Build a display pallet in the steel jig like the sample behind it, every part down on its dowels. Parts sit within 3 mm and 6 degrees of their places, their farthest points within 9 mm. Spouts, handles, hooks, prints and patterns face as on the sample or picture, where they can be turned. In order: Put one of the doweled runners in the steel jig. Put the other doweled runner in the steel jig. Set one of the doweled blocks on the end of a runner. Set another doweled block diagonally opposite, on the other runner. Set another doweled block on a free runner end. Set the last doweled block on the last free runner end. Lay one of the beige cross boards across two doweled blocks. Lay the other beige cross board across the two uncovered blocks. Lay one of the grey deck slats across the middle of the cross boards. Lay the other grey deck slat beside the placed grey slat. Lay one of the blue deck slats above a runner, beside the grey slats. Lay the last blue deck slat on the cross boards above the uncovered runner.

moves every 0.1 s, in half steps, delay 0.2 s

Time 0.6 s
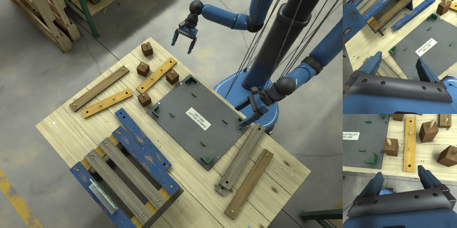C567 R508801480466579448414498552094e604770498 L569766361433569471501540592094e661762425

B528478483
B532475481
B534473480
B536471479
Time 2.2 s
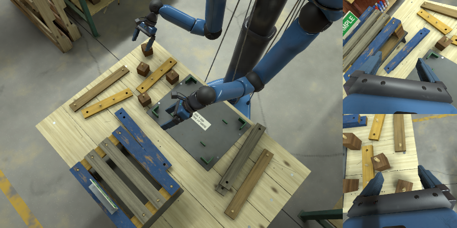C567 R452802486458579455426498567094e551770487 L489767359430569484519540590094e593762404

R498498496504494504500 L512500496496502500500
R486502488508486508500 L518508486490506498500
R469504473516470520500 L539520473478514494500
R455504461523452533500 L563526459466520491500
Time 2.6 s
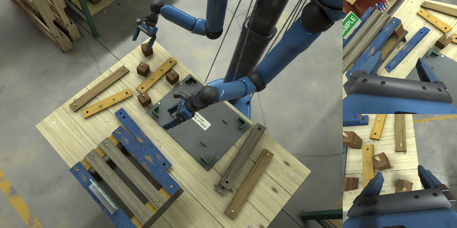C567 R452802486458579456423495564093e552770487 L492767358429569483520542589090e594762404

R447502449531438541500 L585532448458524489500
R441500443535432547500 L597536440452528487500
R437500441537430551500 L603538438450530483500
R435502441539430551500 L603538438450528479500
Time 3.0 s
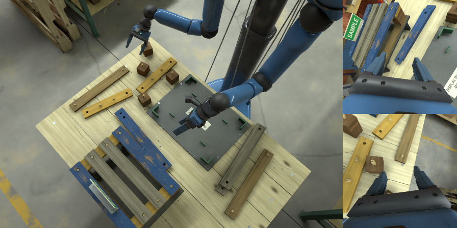C567 R441803476455577454411464527073e547771489 L507773348431568476536561570073e603766406

R433504438541430551500 L601538438451528477500
R431504440543430553500 L599540438451530477500
R431504440543432553500 L601540438451530475500
R435502441543432553500 L603538438453528471500
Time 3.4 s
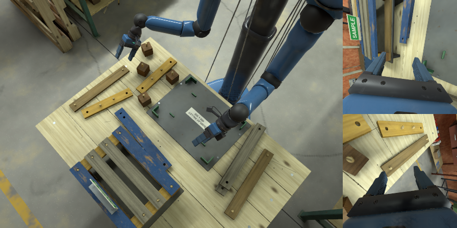C567 R427804463452573452433434466073e536771490 L530782335435567466559574533073e616769411

R437502441545434555500 L601538438455528469500
R435504441545434555500 L603540436455528469500
R433508440547434555500 L603542438455528467500
R433510440547436555500 L601542438457528465500
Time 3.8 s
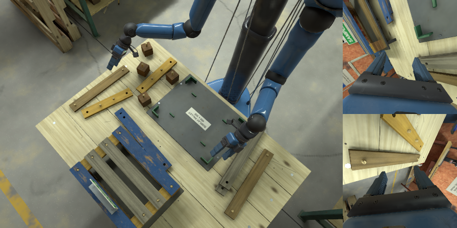C567 R411805448448569450499440420073e521768487 L555791319441566454578562488073e624770416

R437514443547440553500 L599542438459528463500
R441516447543446549500 L599544440461526463500
R453520459535456541500 L595546444463526463500
R467520471527468531500 L587546448467524463500
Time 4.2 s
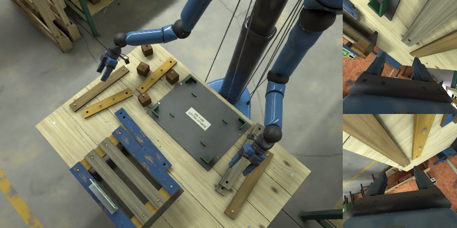C567 R398807437445566448549475416073e510765484 L574800307446565447584535459073e625770416

R482516484516482516500 L569542460475518471500
R494510496506494506500 L549536471482512480500
R500506502 L526524485490506488500
L510512496
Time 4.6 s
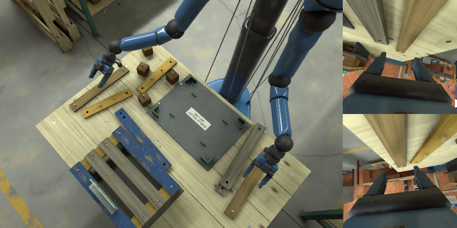C567 R392811431443564448568500427073e502760480 L593811296453564440580503440073e627770411

L502504500
L500502500
hold
R500500500
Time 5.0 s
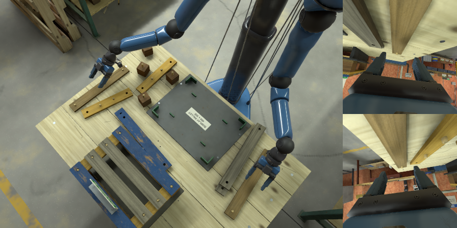C567 R392812431443564448568500426073e502761480 L594812296454564439580501440073e627770411

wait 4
R498498500 L498498500
R498498502
hold
hold
hold
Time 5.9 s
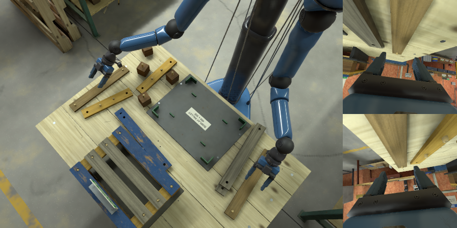C567 R391812431443564448568500426073e501760480 L594812295454565439580501440073e627770411

R498504496
R494508490
R490518484
R488528482500498500500
R488538484
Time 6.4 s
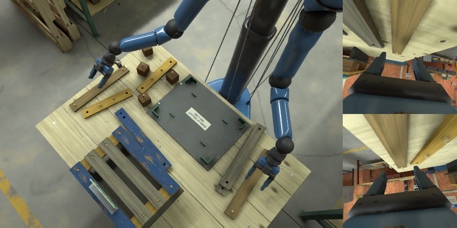C567 R391813430443564448568500426073e500760480 L594812295454564439580501440073e627770411

R490540486
R496542492
R498542496
R498536500
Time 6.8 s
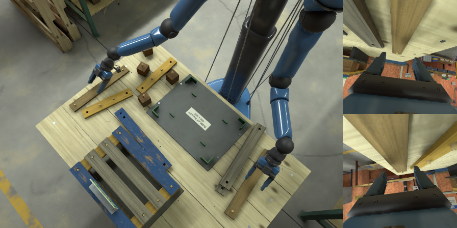C567 R388822426444564447568500427073e493755477 L594812295454565439580501440073e627770411

R500528502
R502518502
R500510500
hold
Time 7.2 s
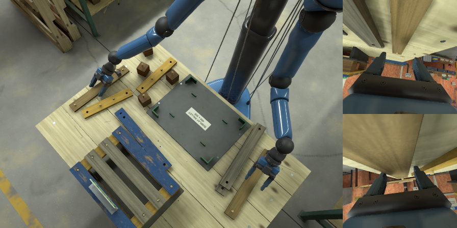C567 R388828426443563447568500427073e488751475 L594812295454564439580501440073e627770411

L496500500
hold
hold
hold
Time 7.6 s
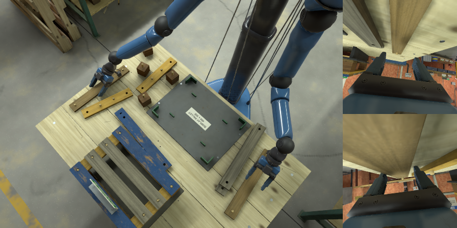C567 R388828426443563447568500427073e487750475 L594812296453564439580501440073e627770411

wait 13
R500506498
R500500498
R500482498
R502460500
R506442504
